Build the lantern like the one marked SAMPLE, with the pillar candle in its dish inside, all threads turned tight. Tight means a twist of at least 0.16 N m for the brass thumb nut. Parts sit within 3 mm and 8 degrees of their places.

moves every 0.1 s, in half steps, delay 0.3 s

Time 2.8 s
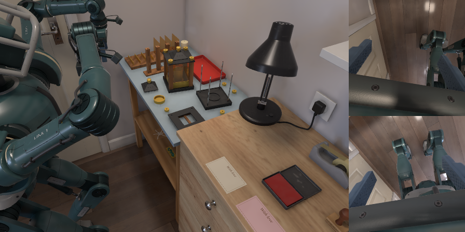C541 R438634431500600501515501401110e457592359 L424647522499600501515501401110e351602533

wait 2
L500504500498500499500
L503512499494498498500e502520508
L505520496491498499500e505534515
L509528494488498497500e507548519
L512532489485500497500e512560522
L519536482483502496500e519564522
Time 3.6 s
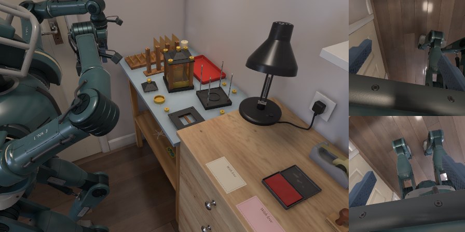C541 R438634431500600501515501401110e457592359 L425649522500600497516497401110e351606535

L527540473483504496500e533570522
L535542461484508499500e550576523
L544540450486512500500e566570519
L550534442488516500500e575564513
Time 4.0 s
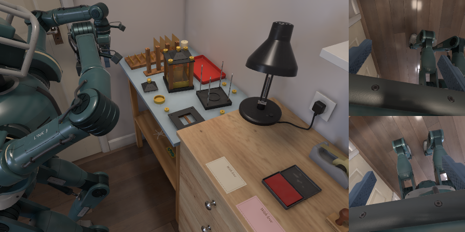C541 R438634431500600501515501401110e457592359 L428655519503599487515487402110e354615538

Re500500500 L551526433493518500500e584552507
L551518429498522499500e592536502
L556508422504524498500e600520496
L550504423508526498500e600510489
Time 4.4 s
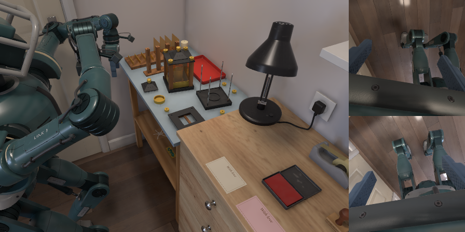C541 R438634431500600501515501401110e457592359 L438664507501597477505477403110e370633542

L542498432511524498500e592496484
L536494438514522497500e585484479
L531490446517518497500e576476478
L524490456517516497500e566476476
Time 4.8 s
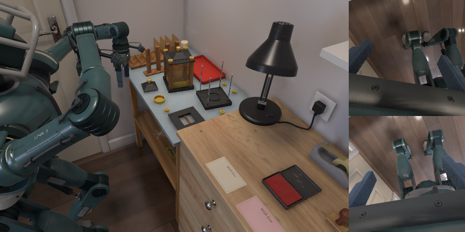C541 R438634431500600501515501401110e457592359 L449665491498598483487483402110e391635540

Re498498499 L519490467517512497500e549476480
L515492474512510496500e539476480
L509494482509506497500e526482486
L505496492506504499500e510488495
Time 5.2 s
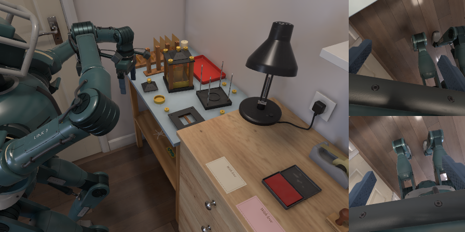C541 R438634431500600501515501401110e457592359 L455662482499600495475495403110e405630535

Le504494498
hold
hold
hold
